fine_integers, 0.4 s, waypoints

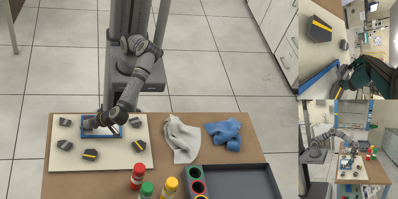R 472 -214 63, -54 -11 -84, 19 -98 0, 19, tips 13 17 105, 13 60 105, 5 38 52. Base. Camera 1385 -203 1302, -65 17 -75, 10 99 13
47212,-21392,6304,29452,2803,-8753,1903,1326,1738,10455,1307,6036,10520,530,3767,5243,0,0,0

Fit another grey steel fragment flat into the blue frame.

46996,-21408,4861,29680,2621,-8656,390,1226,3139,10155,1475,4601,10154,529,3717,5310,0,0,0
